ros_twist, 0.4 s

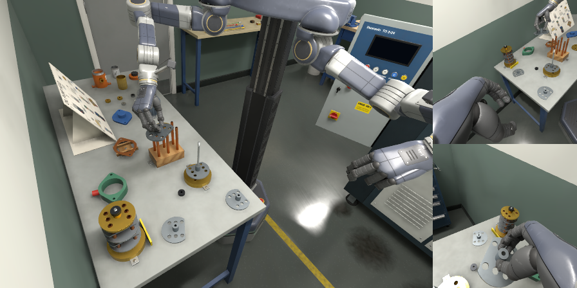R 529 -92 1112, -9 40 -91, 97 24 1, 14, tips 15 33 124, 24 62 125, 6 62 125, -10 42 56, -22 42 51. L 423 501 1213, -22 -26 -94, -77 64 0, 36, tips 15 -21 124, 23 -73 126, 6 -72 126, -10 -40 66, -21 -39 60. Base. Camera 958 414 1613, -64 -40 -66, -59 81 8

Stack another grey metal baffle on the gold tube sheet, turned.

right_twist: {linear: {x: -0.161, y: 0.131, z: 0.063}, angular: {x: -0.02, y: 0.01, z: -0.66}}
right_gripper: {position: 0.000}
right_thumb: {thumb_x: 0.000, thumb_y: 0.000, thumb_z: 0.000}
right_index: {index_x: 0.000, index_y: 0.000, index_z: 0.000}
right_middle: {middle_x: 0.000, middle_y: 0.000, middle_z: 0.000}
right_ring: {ring_x: 0.000, ring_y: 0.000, ring_z: 0.000}
right_little: {little_x: 0.000, little_y: 0.000, little_z: 0.000}
left_twist: {linear: {x: -0.001, y: 0.000, z: 0.000}, angular: {x: 0.00, y: 0.00, z: 0.00}}
left_gripper: {position: 0.036}
left_thumb: {thumb_x: 0.000, thumb_y: 0.000, thumb_z: 0.000}
left_index: {index_x: 0.000, index_y: 0.000, index_z: 0.000}
left_middle: {middle_x: 0.000, middle_y: 0.000, middle_z: 0.000}
left_ring: {ring_x: 0.000, ring_y: 0.000, ring_z: 0.000}
left_little: {little_x: 0.000, little_y: 0.000, little_z: 0.000}
cmd_vel: {linear: {x: 0.000, y: 0.000}, angular: {z: 0.000}}
